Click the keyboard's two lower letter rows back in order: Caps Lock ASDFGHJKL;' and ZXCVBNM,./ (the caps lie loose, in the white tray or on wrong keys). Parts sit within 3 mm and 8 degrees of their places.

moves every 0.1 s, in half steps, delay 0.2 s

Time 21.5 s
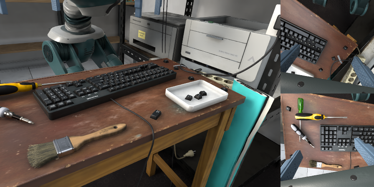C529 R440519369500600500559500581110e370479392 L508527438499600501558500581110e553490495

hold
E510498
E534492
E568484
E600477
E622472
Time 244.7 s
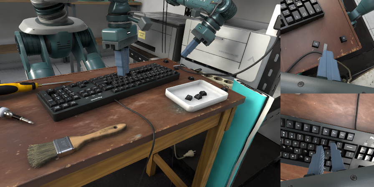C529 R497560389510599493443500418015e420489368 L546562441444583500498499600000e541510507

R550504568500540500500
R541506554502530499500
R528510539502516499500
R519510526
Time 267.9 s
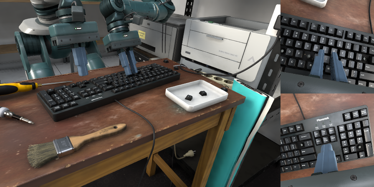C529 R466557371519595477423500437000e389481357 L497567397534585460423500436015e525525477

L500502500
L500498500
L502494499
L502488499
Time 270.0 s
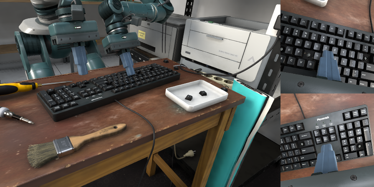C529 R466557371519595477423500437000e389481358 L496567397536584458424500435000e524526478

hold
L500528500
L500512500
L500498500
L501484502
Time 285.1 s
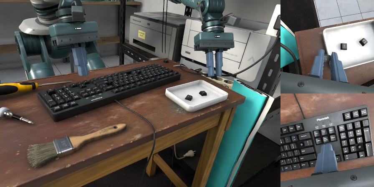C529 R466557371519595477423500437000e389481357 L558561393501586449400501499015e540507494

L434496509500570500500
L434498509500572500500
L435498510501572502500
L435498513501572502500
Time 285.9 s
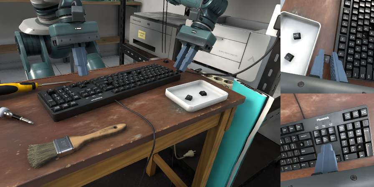C529 R466557371519595477423500437000e389481357 L530560397455585474450499587015e537508484

L439500515502570499500
L439500515502570499500
L439500512500570500500
L441502514500570500500
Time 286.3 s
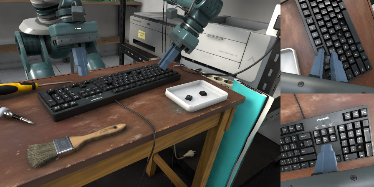C529 R466557371519595477423500437000e389481357 L515560401448585505508500600015e532507473

L442502512500570500500
L442502512502570499500
L441504514503570500500
L442506512501564502500
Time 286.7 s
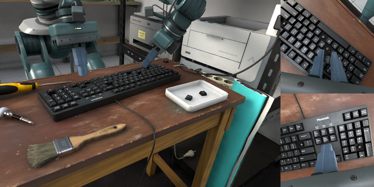C529 R466557371519595477423500437000e389481357 L502560403457585530557499582015e525506463

L454512508500542500500
L467514504500518500500
L484510503500506500500
hold
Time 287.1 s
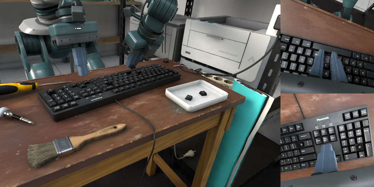C529 R466557371519595477423500437000e389481357 L494562405466585541576499565015e520506457

hold
L500500500
L500502500
L500510500
L501520502500498500500
L501522502
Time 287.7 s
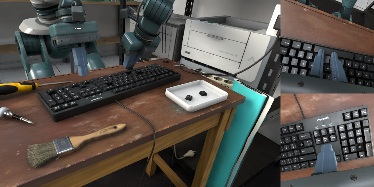C529 R466557371519595477423500437000e389481357 L493563405467585541577499564015e520507457

L501518502
L500514500
L500510500500500500510
L500504500500500500505
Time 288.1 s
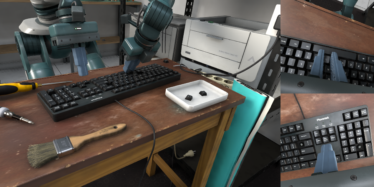C529 R466557371519595477423500437000e389481357 L493567406467585541576499564015e519509457

hold
L500498500
L500494500
L500488500
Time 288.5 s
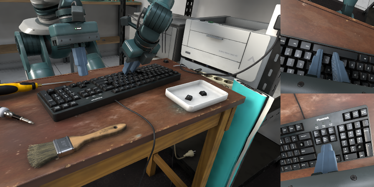C529 R466557371519595477423500437000e389481357 L493567405467585541576499564020e519509457

L500486500
L500490500
hold
hold
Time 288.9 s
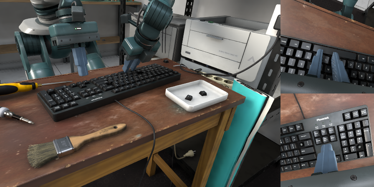C529 R466557371519595477423500437000e389481357 L493565405467585541576499564020e519508457

hold
L500502500500506500480
L500502500500510500500
L499504498
L500506500
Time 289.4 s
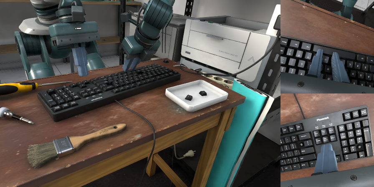C529 R466557371519595477423500437000e389481357 L493565406468585542578499562013e519508456

L500510500
L500510500
L499508498500490500500
L499508498500482500500
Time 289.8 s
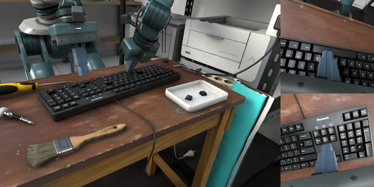C529 R466557371519595477423500437000e389481357 L493567405468585542579499561000e518508456

L500524500500486500500
L500542500
L500544500
hold
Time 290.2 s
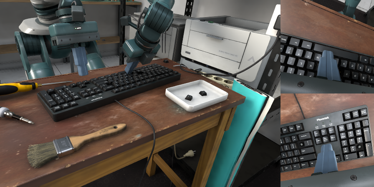C529 R466557371519595477423500437000e389481357 L493568405464585539574499568000e518509457

hold
hold
L501528502
L500512500
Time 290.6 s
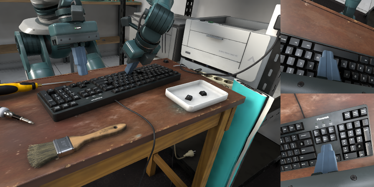C529 R466557371519595477423500437000e389481357 L493568405464584540574499567000e518509456

L500498500
L500486500
L500484500
hold
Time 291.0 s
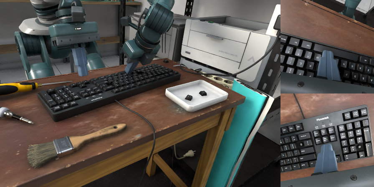C529 R466558370519595477423500437000e389481357 L493566405465585540573499568000e519509457

hold
hold
hold
Le496512501
Le493522504
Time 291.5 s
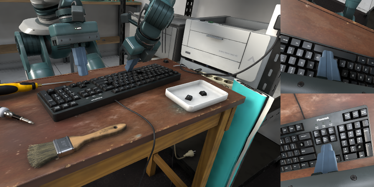C529 R466557371519595477423500437000e389481357 L493565405465585539573499568000e520508458

hold
hold
hold
hold
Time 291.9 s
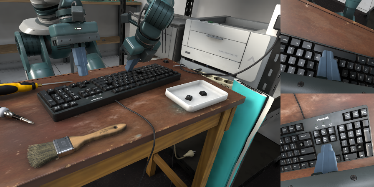C529 R466557371519595477423500437000e389481357 L493566405465585539573499568000e519511458

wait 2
L501498502
L506486508500498500500
L514474520500490500528e533480527
L531474539498472501500e563472562
L546482558498452501500e577482597
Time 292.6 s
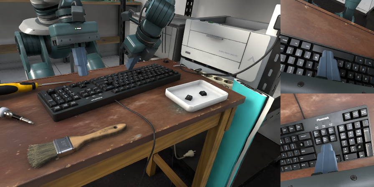C529 R466557371519595477423500437000e389481357 L495562408463585537570499572007e522509461

L551490567500440500500
L553494568500436500500
L555496568500434500500
L555498568501434502500
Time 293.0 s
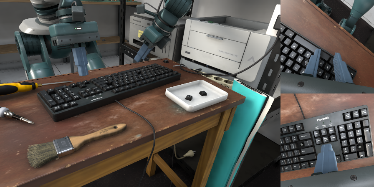C529 R466557371519595477423500437000e389481357 L505560421452586520537500593028e537507484

L555500568501434502500e519498633
L555502568500436500500e508492630
L557504567500436500500e498484628
L556506566500438500500
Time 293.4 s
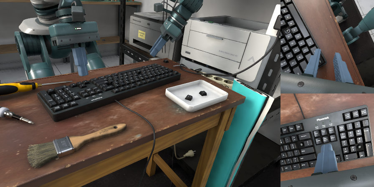C529 R466558371519595477423500437000e389481357 L518560437449586492483499599028e542506513

L551512559500448500500
L541518549500462500500
L527524532500478500500
L514524517
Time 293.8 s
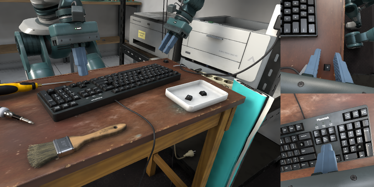C529 R466557371519595477423500437000e389481357 L528563449455586475450499587028e539501534

L505516506
L501506502500500500500
hold
L500500500
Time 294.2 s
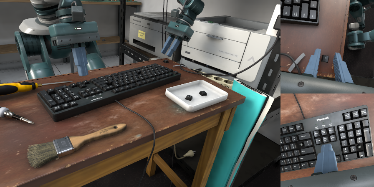C529 R466557371519595477423500437000e389481357 L529565450455585474449499586028e539501536

L500502500
L500514500
L500526500
L500528500500502500500
L498522501
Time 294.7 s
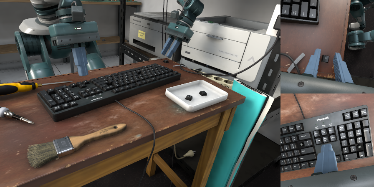C529 R466557371519595477423500437000e389481357 L529568450455586474449499586028e539502536

L500514500
L500506500
L500502500
L500500500500500500496
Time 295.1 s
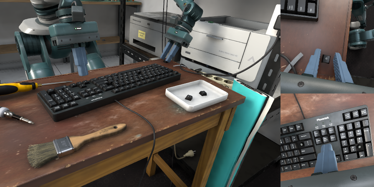C529 R466557371519595477423500437000e389481357 L529571450455585474449499586028e538504535

hold
L500500500500500500496
hold
L500500500500500500496
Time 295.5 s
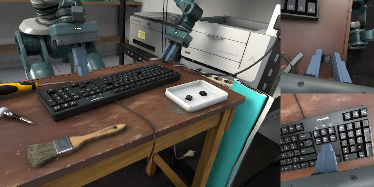C529 R466557371519595477423500437000e389481357 L529571450455585474449500586020e538504535

hold
L500500500500500500496
hold
hold
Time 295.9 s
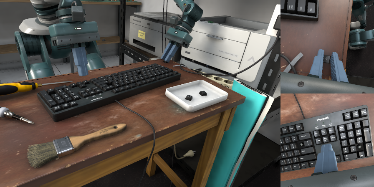C529 R466557371519595477423500437000e389481357 L529571450455585474449500586014e538504535

L500500500500500500496
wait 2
L500496500
L500488500
L497474497
L494462490500496500500
L484458469500476500500
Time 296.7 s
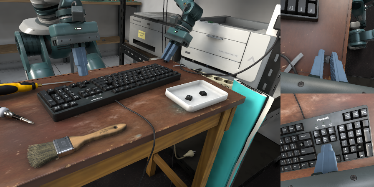C529 R466557371519595477423500437000e389481357 L529569450455586474449499586014e539503535

L473464450500454500500
L468474438497440500500
L468484438497434500500
L468490438498432501500
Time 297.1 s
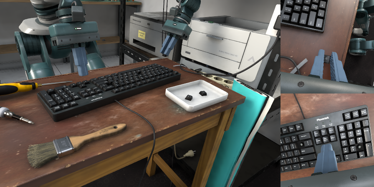C529 R466557371519595477423500437000e389481357 L524561441465586462427500568014e539502535

L469494439500432500500
L471498441500432500500
L471498441500432500500e504536436
L471500441498432501500e499542422
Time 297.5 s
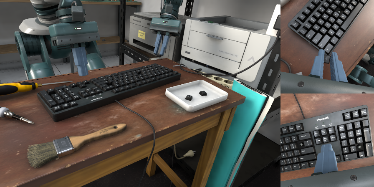C529 R466557371519595477423500437000e389481357 L517560428487586450403500525014e540506528

L474498441497430500500
L472500442499430498500
L472500442500430500500
L472502445498434501500
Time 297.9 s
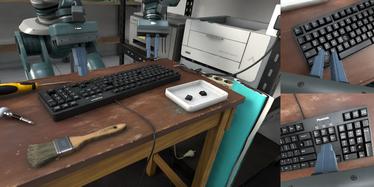C529 R466557371519595477423500437000e389481357 L512560417510586449402500481014e538517509

L473506450497442500500
L478512461500460500500
L485514476500480500500
L494510490
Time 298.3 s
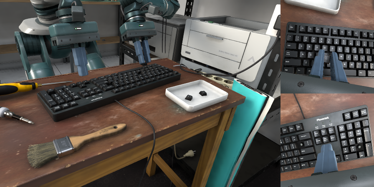C529 R466558371519595477423500437000e389481357 L505561404532585459421500438014e529525488

L497504497
hold
hold
L500510500
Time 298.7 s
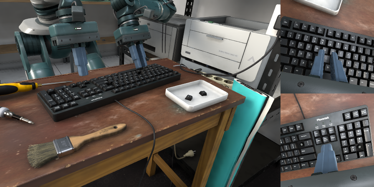C529 R466557371519595477423500437000e389481357 L504562403534585460423500436014e528526486

L500520500
L500522500
L500516500
L500512500
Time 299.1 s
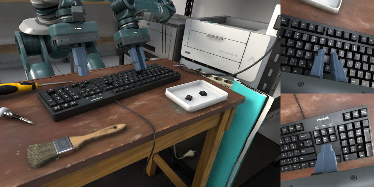C529 R466557371519595477423500437000e389481357 L504566403534585460423500436014e528527487

L500510500500500500510
L500506500500500500504
L500502500
hold
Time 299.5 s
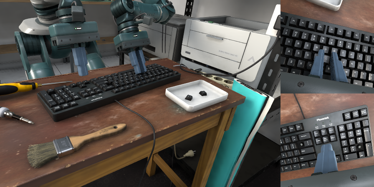C529 R466557371519595477423500437000e389481357 L504567403534585460423500436019e527528487

hold
L500496500
L500492500
L500488500
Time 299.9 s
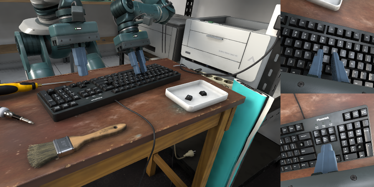C529 R466557371519595477423500437000e389481357 L504567403533585460423500436018e527528487

L500488500
L500492500
hold
hold
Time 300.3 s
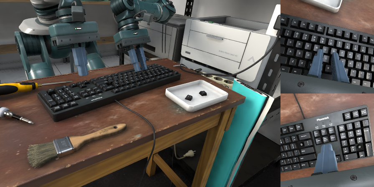C529 R466557371519595477423500437000e389481357 L504565403533585460423500436018e528527487

L500500500500500500482
L498502501
L498504501
L501506502
L501508502
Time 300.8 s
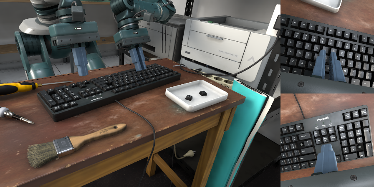C529 R466557371519595477423500437000e389481357 L504565403533585460423500436000e528527487

L500514500
L500530500
L500542500
L498542501
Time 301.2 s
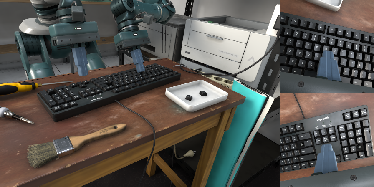C529 R466557371519595477423500437000e389481357 L504567403534585459423500436000e527528487

hold
L500542500
hold
L500540500
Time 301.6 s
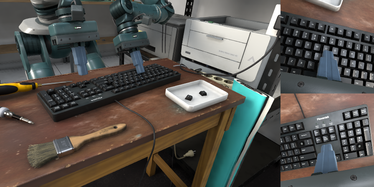C529 R466557371519595477423500437000e389481357 L504567403535584458423500436000e527529488

L500526500
L500510500
L500496500e505490493
L500482500503502503530
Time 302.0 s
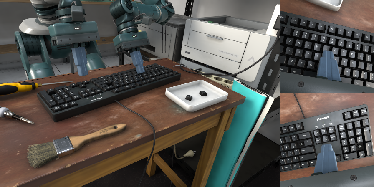C529 R466558371519595477423500437000e389482357 L504567403534585460423501436000e527529487

L501468504
L500462513500500500500
L504470536
L510480558
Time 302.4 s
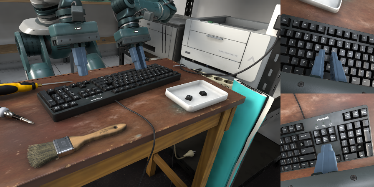C529 R466557371519595477423500437000e389481357 L504562404533585460423500437022e529526487

L512490563
L507496554
L503500531
hold
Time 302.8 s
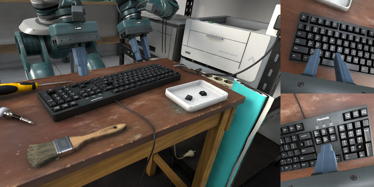C529 R466557371519595477423500437000e389481357 L506559418533585460423500437030e533524498

hold
hold
R494488502501500502540 L500490506501500502540
R487476506503500503540 L496476514505500503500
R478460508504500505540 L494458524508500506500
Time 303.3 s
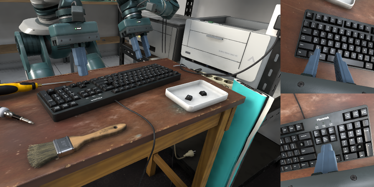C529 R466557371519596477423500437000e389481357 L506559418533586460423500437031e533524499

R469448510507500505540 L491446529511500509500e520462493
R466442513507500505540 L492440533512500511500e528442492
R468442512505500506540 L492440533512500508500e529430491
R477454509504500505500 L494452526509500508500e523436493
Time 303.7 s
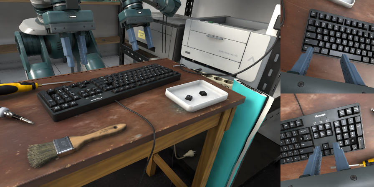C529 R460548373516597481423500437034e382476357 L505549423528589466423500437067e537516498

R484470506503500503500 L496468517507500505500e517450496
R491486505 L498486510
L500496503501498502500
R500500500
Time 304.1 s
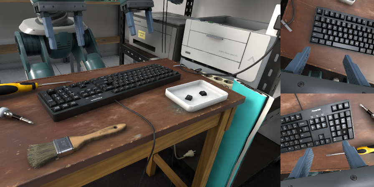C529 R456539375513598483423500436070e379472358 L504540428524593471422501437070e541506497

hold
hold
hold
hold
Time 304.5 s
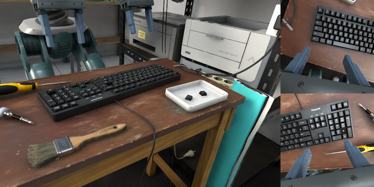C529 R456539375513598483423500437070e379472358 L504540428524593472423500436070e541506497

hold
hold
hold
hold
